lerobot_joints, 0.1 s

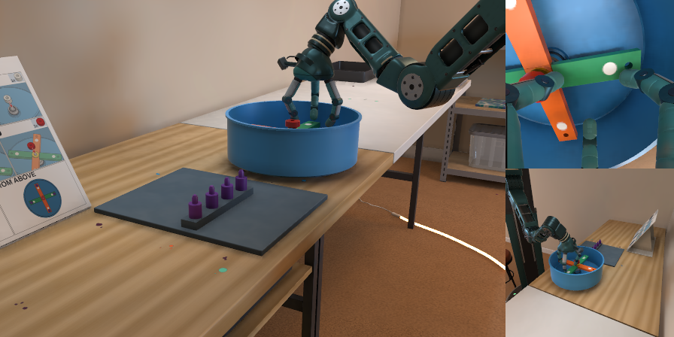R joints -22 36 90 40 -107 126, 504 243 98, 0 0 -100, 8 -100 0, 72, tips 0 -41 152, 40 23 153, -40 23 152. Torso joints 624. Base. Camera -634 683 370, 92 -24 -31, -25 -97 1
{"j1.pos": -22.0, "j2.pos": 36.1, "j3.pos": 90.0, "j4.pos": 39.8, "j5.pos": -107.2, "j6.pos": 125.8, "grip.pos": 49, "thumb_x.pos": 0.0, "thumb_y.pos": -41.3, "thumb_z.pos": 151.7, "index_x.pos": 39.7, "index_y.pos": 22.9, "index_z.pos": 152.8, "middle_x.pos": -40.0, "middle_y.pos": 23.1, "middle_z.pos": 152.3, "t1.pos": 624.1, "forward.pos": 0.0, "left.pos": 0.0, "turn_left.pos": 0.0}

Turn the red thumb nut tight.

{"j1.pos": -22.1, "j2.pos": 34.3, "j3.pos": 93.7, "j4.pos": 40.5, "j5.pos": -109.2, "j6.pos": 127.0, "grip.pos": 49, "thumb_x.pos": 0.0, "thumb_y.pos": -42.0, "thumb_z.pos": 151.7, "index_x.pos": 39.7, "index_y.pos": 23.6, "index_z.pos": 152.8, "middle_x.pos": -40.2, "middle_y.pos": 22.7, "middle_z.pos": 152.4, "t1.pos": 624.1, "forward.pos": 0.0, "left.pos": 0.0, "turn_left.pos": 0.0}
